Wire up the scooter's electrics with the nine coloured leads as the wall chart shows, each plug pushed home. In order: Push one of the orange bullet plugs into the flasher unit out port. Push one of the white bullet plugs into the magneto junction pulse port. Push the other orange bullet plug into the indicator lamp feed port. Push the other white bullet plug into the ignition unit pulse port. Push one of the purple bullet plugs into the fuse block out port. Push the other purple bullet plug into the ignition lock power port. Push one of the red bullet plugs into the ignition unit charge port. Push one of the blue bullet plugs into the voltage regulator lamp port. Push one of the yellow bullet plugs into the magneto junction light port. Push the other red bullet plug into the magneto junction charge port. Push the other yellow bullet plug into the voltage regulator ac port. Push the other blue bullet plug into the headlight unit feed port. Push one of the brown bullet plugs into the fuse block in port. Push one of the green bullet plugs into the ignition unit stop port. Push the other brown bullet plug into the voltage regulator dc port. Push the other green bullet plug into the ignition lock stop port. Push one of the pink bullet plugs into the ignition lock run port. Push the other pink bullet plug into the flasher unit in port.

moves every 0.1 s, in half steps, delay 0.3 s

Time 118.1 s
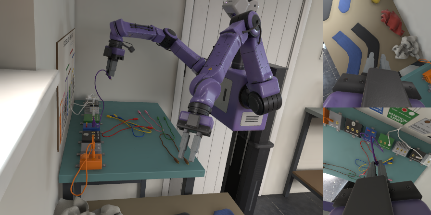C518 R445571557486598487430500572010e510525625 L525594414480584449408501538020e574499499

R504546397481528526500e502490447
R502550399483528527500e501492439
R501556403483528527500
R498562408484528529500
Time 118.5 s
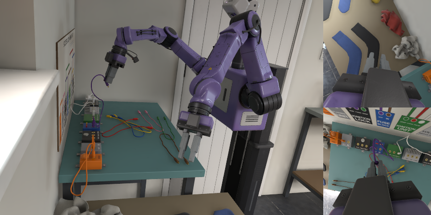C518 R445576540471593480443500582010e510523620 L525594414480584449408501538020e574499498

R494570415486528530500
R491578426489528530500
R488586436490526528500e514510398
R484592446491524526500e511522401
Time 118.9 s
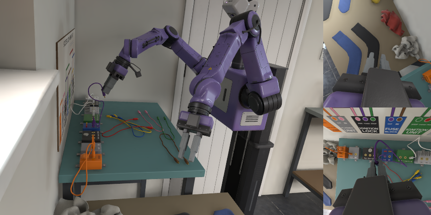C518 R445584524455586478456500590010e510521609 L525594414480584449408501538020e574499499

R481596456492520522500
R481598469493514518500
R482596478497510513500
R484584487
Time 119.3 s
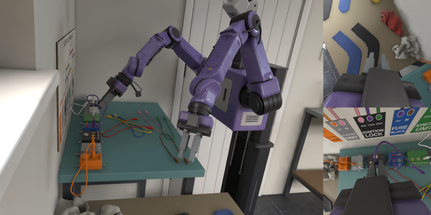C518 R444597513440578481470500595010e512522593 L525594414480584449408501538020e574499499

R488570493
R491550498
R494534501e491522492
hold
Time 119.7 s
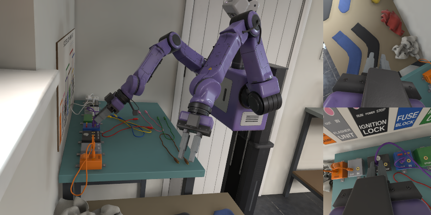C518 R441611509433572484477500597010e512529581 L525594414480584449408501538020e574499499

R499510502
hold
hold
R500500500
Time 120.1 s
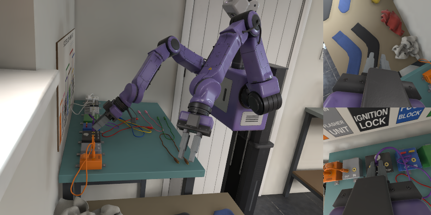C518 R440618508432572484477500597010e511533579 L525594414480584449408501538020e574499498

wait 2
R502502501499500502500
R502504501
R502510501
R502516501
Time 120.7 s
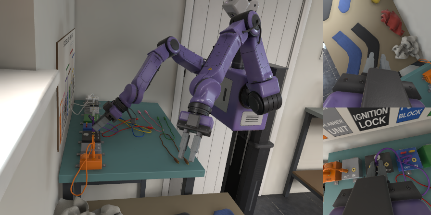C518 R440618508432572484477500597010e511533579 L525594414480584450408501538020e574499498

R502524501
R500528500
R500532500
R500536500
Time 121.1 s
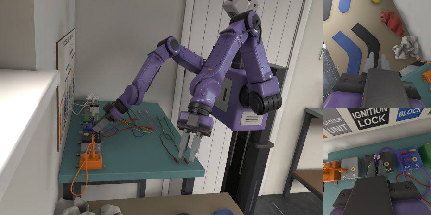C518 R440620509431571484477500597010e511533578 L525594414480584450408501538020e574499498

R500534500
hold
hold
hold
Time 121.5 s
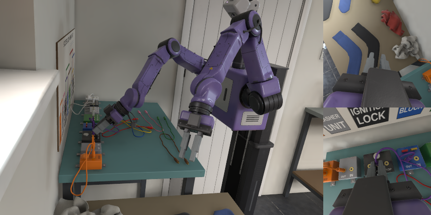C518 R440622509430570484477500597010e511535577 L526594414479584449408500538020e574499498

R500512500
R500504500
R500502500
hold
hold
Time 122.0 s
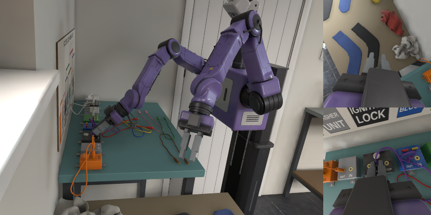C518 R440623509430569484478500597010e511535576 L526594414480584449408500538020e574499498

R500502500501500498510
R500502500500500500506
hold
hold
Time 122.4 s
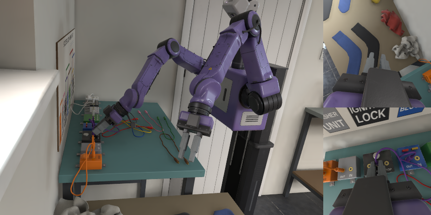C518 R440623509431571484477500597010e511535577 L525594414480584449408501538020e574499498

R504496501
R516482505
R532466511500500497500e510464519
R554446523503504487500e513444539
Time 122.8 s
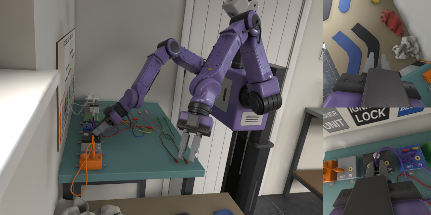C518 R440623509431571484477500597016e511535577 L525594414480584450408501538020e574499498

R572434538507508472500e509438562
R580432563511512452500e497446586
R582438582513516436504e484464603
R580452596515518422500e475486611
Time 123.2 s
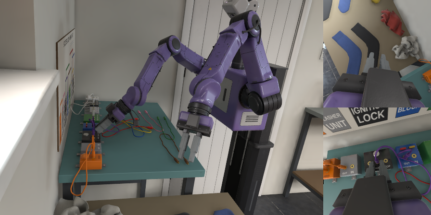C518 R444619510432572484478500597016e513530579 L525594414480584450408501538020e574499498

R579462603512518415500
R577474609511518411500
R577480611508518411500
R574488612505518411500e473532584
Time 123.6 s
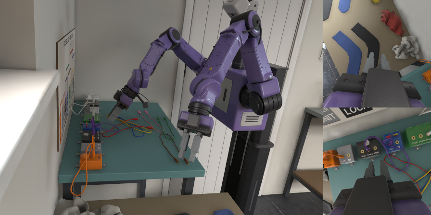C518 R456609521453588493486500599020e512523593 L525594414480584450408501538020e574499498

R574496612502520412500e474540579
R571508612501520410500e472550575
R568520610499520409500
R566536603498520411500
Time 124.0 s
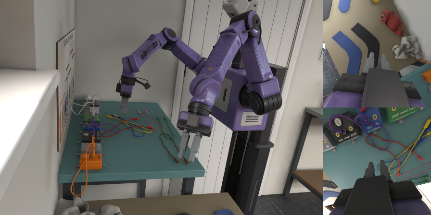C518 R467606538496600500496500600020e508525607 L525594414480584450408501538020e574499498

R562552592495520414500
R554566570494518428500
R547572546494514444500
R537568525496508463500e481562513
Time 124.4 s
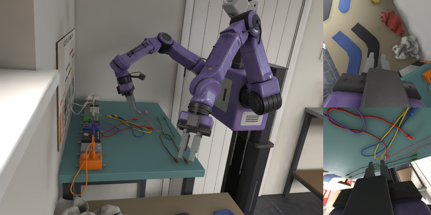C518 R479609556547588497507500600020e503535621 L525594414480584450408501538020e574499498

R527556511
R516536503499502492500
hold
hold
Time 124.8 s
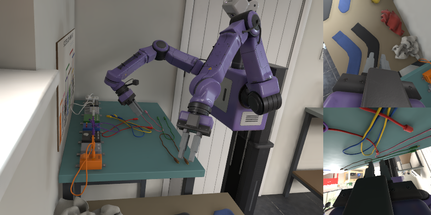C518 R486618563569572491514499599020e500543623 L525594414480584449408501538020e574499498

hold
hold
R517506498
R532512495499498502500
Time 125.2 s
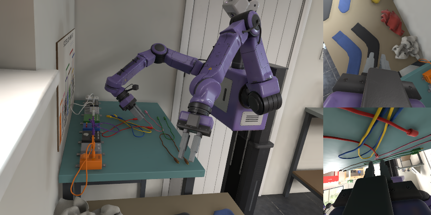C518 R488623564571569490515499599020e500547624 L525594414480584449408501538020e574499498

R549524493497496503500
R556532491499496504500
R550538492499496504500
R538540495
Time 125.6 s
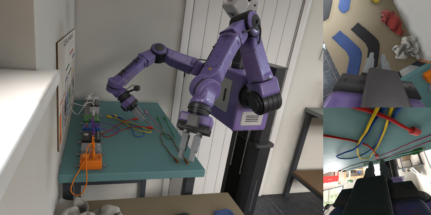C518 R490624563571570490515499599020e500546625 L525594414480584450408501538020e574499498

R523536498
R513530500
R506518499
hold
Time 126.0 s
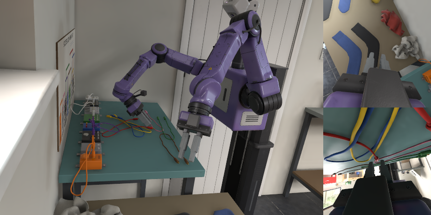C518 R498629562570571491513500599020e500546626 L525594414480584450408501538020e574499498

hold
hold
hold
hold
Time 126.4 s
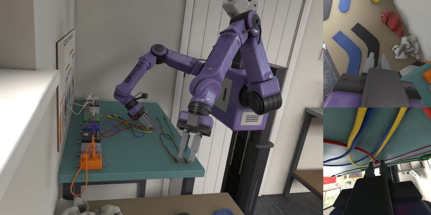C518 R499632562570571491513500599020e500548626 L525594414480584449408501538020e574499498

R500502500
R500500500
hold
hold
hold
R500500500502500501480
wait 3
R502500501
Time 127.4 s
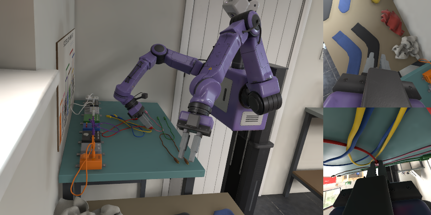C518 R499632562570571491513500599010e500548626 L525594414480584449408501538020e574499498

hold
hold
R500500500
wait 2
R500480500
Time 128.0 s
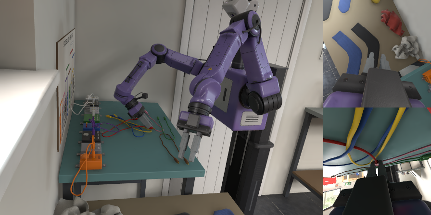C518 R499632562569571491513500599010e500547626 L525594414480584449408501538020e574499498

R498456499500498503500e510480513
R490424500502496517500
R476404501503492534500
R450398501506488553500
R425404501504484568500e542414511
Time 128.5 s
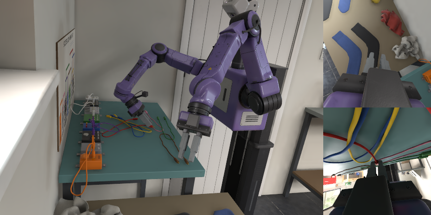C518 R498628562569572491512500599010e500546626 L525594414480584450408501538020e574499498

R400422499505482576500e538428507
R382438499503480582500e532444505
R369452499502482584500e526458506
R362464499499482584500
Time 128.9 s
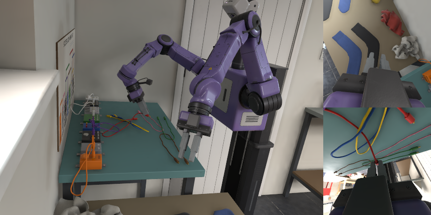C518 R491614562547588497506500600010e506534629 L525594414480584449408501538020e574499499

R358472498496480584500
R356480496493480585500e513488513
R353488497492480586500e506500518
R353496497489482586500e500510518
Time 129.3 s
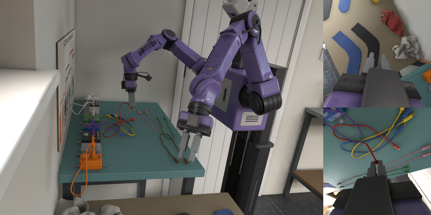C518 R471606562506600500496500600010e510527630 L525594414480584449408501538020e574499499

R356508496487482582500e493520515
R367522495487482577500e485528509
R394542494488484562500
R420558494491486546500
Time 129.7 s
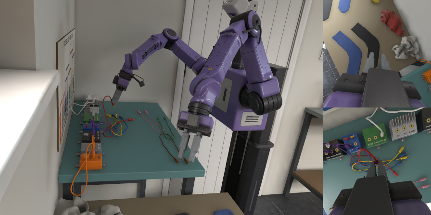C518 R448605562462592495486500599010e511526632 L525594414480584450408501538020e574499499

R450564495493490528500
R470562496496494515500
R484550497
R493538499
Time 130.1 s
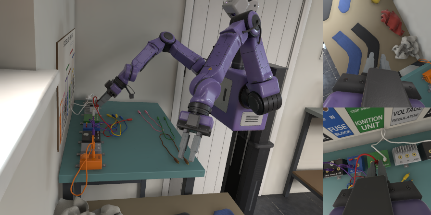C518 R432610561435575486479500598010e508530632 L525594414480584449408501538020e574499499

R497524500
hold
hold
hold
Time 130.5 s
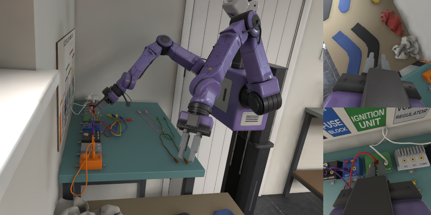C518 R429618561432572484477500597010e505535630 L525594414480584450408501538020e574499499

hold
hold
hold
hold
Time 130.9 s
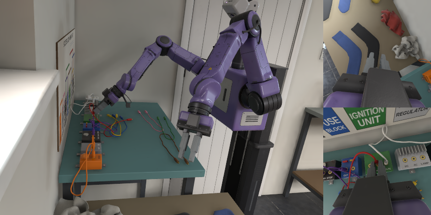C518 R429619561432572484477500597010e505536630 L525594414480584449408501538020e574499499

R500500500499500502500
R500502500
R502508501
R502512501499500502500
R502518501
R500518500
R501514498
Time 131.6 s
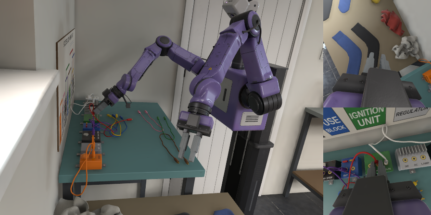C518 R429619561432571484477500597010e505536630 L525594414480584449408501538020e574499499

hold
hold
hold
R500512500
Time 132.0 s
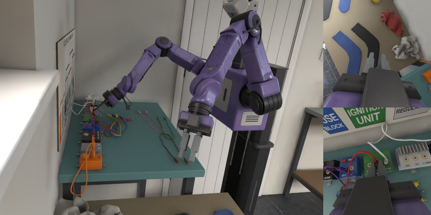C518 R429621561431570483477500597010e504537630 L525594414480584449408501538020e574499499

R500518500
R500526500
R500532500
R500532500
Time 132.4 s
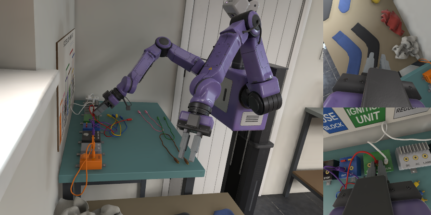C518 R429622561431570483477500597010e504538630 L525594414480584449408501538020e574499498

R500530500501500496500
hold
hold
hold
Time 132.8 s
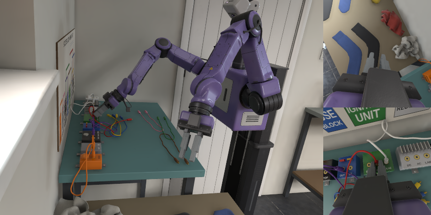C518 R429623561430569483477500597010e503539630 L525594414480584449408500538020e574499498

R500512500
R500502500
hold
R500500500
hold
